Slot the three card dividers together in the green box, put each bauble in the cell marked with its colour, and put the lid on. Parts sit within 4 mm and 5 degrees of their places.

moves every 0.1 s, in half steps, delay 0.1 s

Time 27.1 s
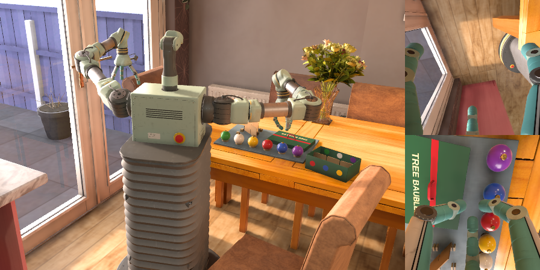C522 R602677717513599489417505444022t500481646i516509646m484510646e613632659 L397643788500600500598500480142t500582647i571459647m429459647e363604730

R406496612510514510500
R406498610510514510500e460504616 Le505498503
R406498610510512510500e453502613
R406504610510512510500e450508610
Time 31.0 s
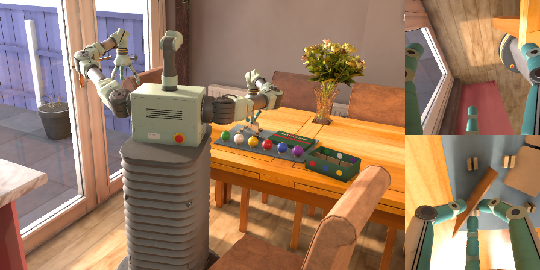C522 R572692778500600500412500453018t500484646i515508646m485509646e585639708 L397643788500600500598500480142t500582647i571459647m429459647e363604730

Rt500504500i496498500m504498500
Rt500504500i496498500m504498500
Rt500504500m504497500
Rt500504500i496498500m504497500
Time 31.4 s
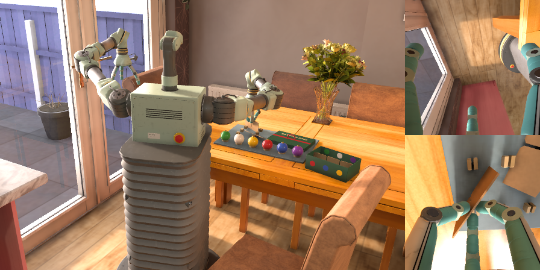C522 R572692778500600500412500453008t500488646i511506646m490506647e585639708 L397643788500600500598500480142t500582647i571459647m429459647e363604730

Rt500504500i496498500m504497500
Rt500499500i496497500m500499500
Rt500499500i495497500
Ri495497499m500500499
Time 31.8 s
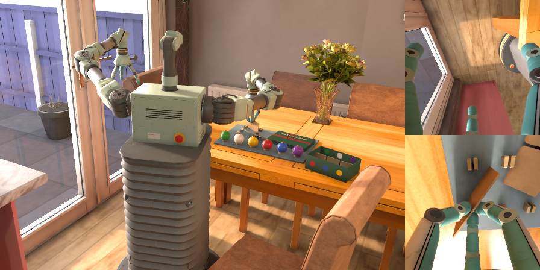C522 R572692778500600500412500453005t500488647i508505647m491505647e585639708 L397643788500600500598500480142t500582647i571459647m429459647e363604730

Rt500505499i497498498m505497498
Rt500509496i493495494m510495495
Rt500513494i489493492m514492492
Ri488492491m513492492
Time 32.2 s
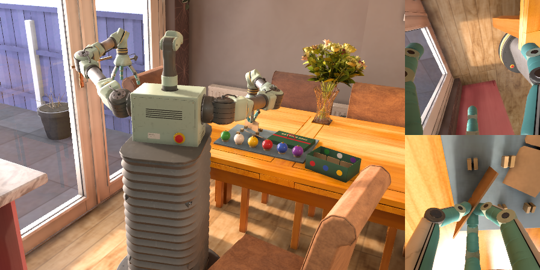C522 R572692778500600500412500453001t500490647i506504646m493504646e585639708 L397643788500600500598500480142t500582647i571459647m429459647e363604730

Rt500511494i488492492
hold
hold
Rm512492492
hold
R502498498
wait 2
R501480496
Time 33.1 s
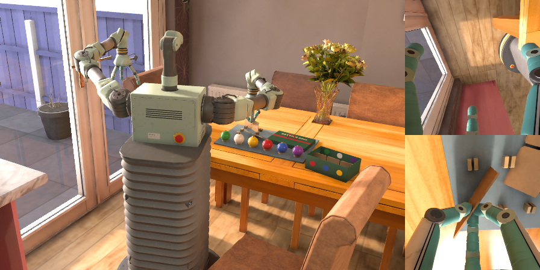C522 R572692778500600500412500453000t500491646i506504646m494504646e585639708 L397643788500600500598500480142t500582647i571459647m429459647e363604730

R501460496
R501426496
R503400493
R515386475500506500500
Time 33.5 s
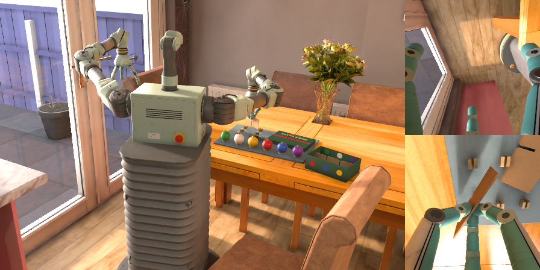C522 R572683778500600500412500453000t500491646i506504646m494504646e585634708 L397643788500600500598500480142t500582647i571459647m429459647e363604730

R531388451500512500500
R552418422500522500500i489491492m512491492
R566450401500528500500e568490421
R575478387500532500500
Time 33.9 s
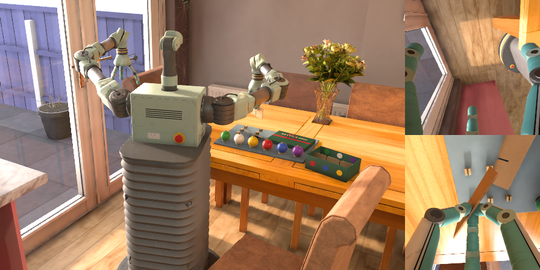C522 R579669768501600500408501462000t500490646i506504646m494504646e593626700 L397643788500600500598500480142t500582647i571459647m429459647e363604730

R578490380500534500500
R580496380498534500500
R580498378498534500500
R578498379498534502500
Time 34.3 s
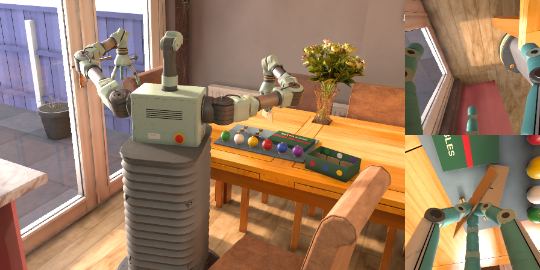C522 R592668749501600500402501480000t500490646i506504646m494504646e605628682 L397643788500600500598500480142t500582647i571459647m429459647e363604730

R578498379500534502500
R578498380500534500500
R580498380500534500500t501512494i490491493
R578498380498534500500
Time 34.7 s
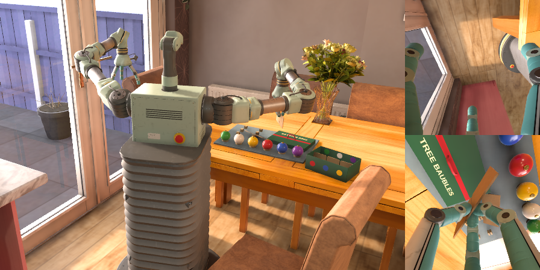C522 R605668730500600501400500499000t500490646i506504646m494504646e612629662 L397643788500600500598500480142t500582647i571459647m429459647e363604730

R578498379498534500500
R578498379498534500500
R578496380500534500500
R578496380500534500500
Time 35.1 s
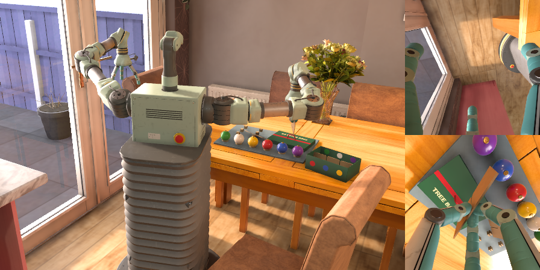C522 R618668711500600500402500518000t500490647i506504646m494504646e615630643 L397643788500600500598500480142t500582647i571459647m429459647e363604730

R578496380500532500500
R578498380500532500500
R578498380498534500500
R578498379498534498500
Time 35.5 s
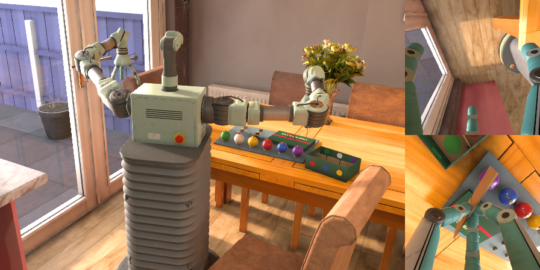C522 R631668692499600500407499536000t500490647i506504646m494504646e614631627 L397643788500600500598500480142t500582647i571459647m429459647e363604730

R578498379498534498500
R578498379500534498500
R576500381500534500500e479484433
R577508383500534500500
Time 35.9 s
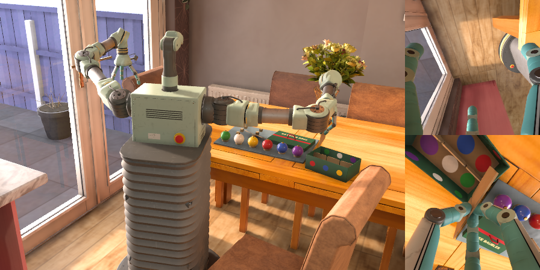C522 R643668673500600500415500553000t500490647i506504646m494504646e611631614 L397643788500600500598500480142t500582647i571459647m429459647e363604730

R572518388500534500500
R561524404500528498500
R545526428500522498500
R526518456t501512493m511491492
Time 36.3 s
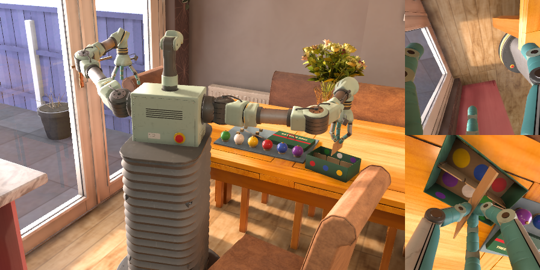C522 R654672657499600500425500566000t500490647i506504646m494504646e608629606 L397643788500600500598500480142t500582647i571459647m429459647e363604730

hold
hold
R499498496
Rt501512494
Rt501512494m510491493
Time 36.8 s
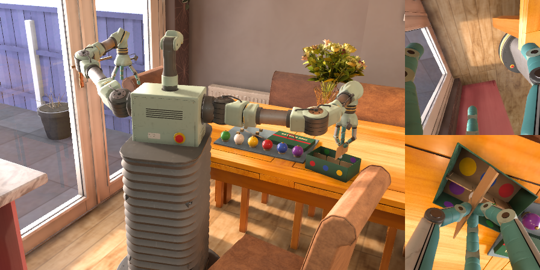C522 R656674654500600500427500568000t500490646i506504646m494504646e607629605 L397643788500600500598500480142t500582647i571459647m429459647e363604730

R498500500500502498500t501512494
R496506503497504495500t501512494
R495514503497506495500t501512493i491492494
R496520503497504495500t501513493
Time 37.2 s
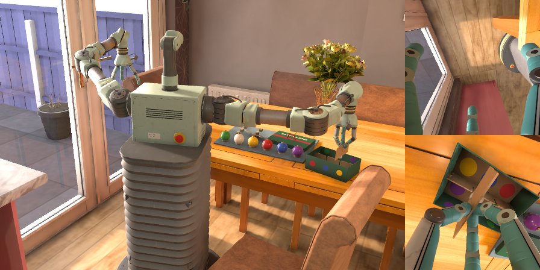C522 R656675655502600499428502569000t500490647i506504646m494504646e607630605 L398643788500600500598500480142t500582647i571459647m429459647e363604730

R496526501t501513493
R498534498t501512493
R498544498t501512493
R498548498t501512493
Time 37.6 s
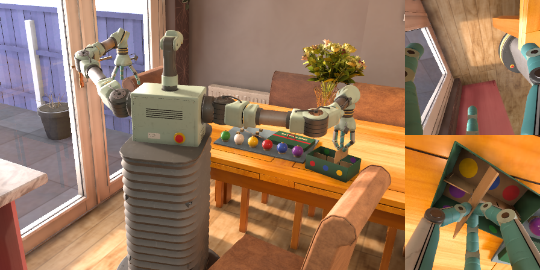C522 R656681655503600498429504570000t500490646i506504646m494504646e607632604 L397643788500600500598500480142t500582647i571459647m429459647e363604730

R498546498t501512493
R498540498t501512494
R498530498t502512494
Rt502512494
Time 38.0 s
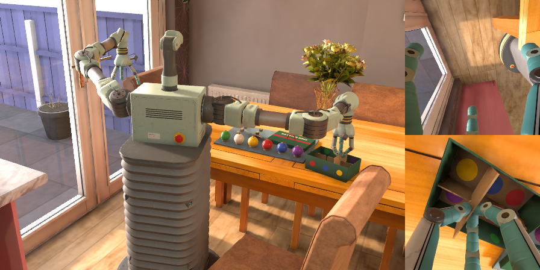C522 R656687655503600498429504570000t500490646i506504646m494504646e607633604 L397643788500600500598500480142t500582647i571459647m429459647e363604730

Rt502513493
Rt502512493
Rt502512494
Rt502512494
R500498498t502512494
Rt502512494
Rt502512494
Rt502512494
